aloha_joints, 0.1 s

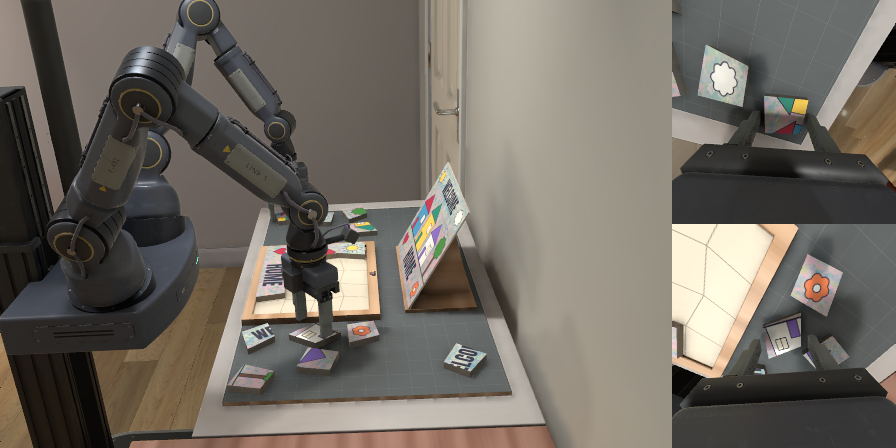R joints 8 33 4 106 -33 44 -17, 448 -248 47, 0 0 -100, 60 -80 0, 67. L joints 17 24 -3 121 -34 34 -67, 360 321 30, -1 0 -100, -97 -25 0, 68. Torso joints 506. Base. Camera 535 -1330 697, -3 92 -39, 100 1 -6
[0.294, 0.413, -0.052, 2.106, -0.593, 0.587, -1.166, 0.62, 0.139, 0.575, 0.070, 1.852, -0.569, 0.770, -0.300, 0.61, 0.506, 0.000, 0.000, 0.000]

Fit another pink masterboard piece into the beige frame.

[0.297, 0.413, -0.051, 2.103, -0.591, 0.589, -1.171, 0.59, 0.139, 0.575, 0.070, 1.852, -0.569, 0.770, -0.300, 0.61, 0.506, 0.000, 0.000, 0.000]
